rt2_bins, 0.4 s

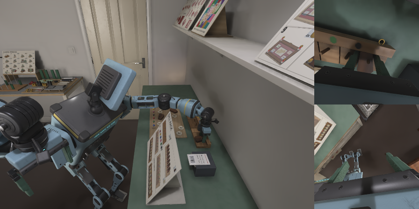R 376 -381 385, 0 0 -100, 0 -100 0, 110. L 688 384 33, -1 -1 -100, 50 -86 0, 47. Base. Camera 794 -489 793, -41 76 -51, 88 47 0

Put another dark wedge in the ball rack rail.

0 128 128 128 128 128 128 0 127 128 143 128 128 128 146 128 128 128
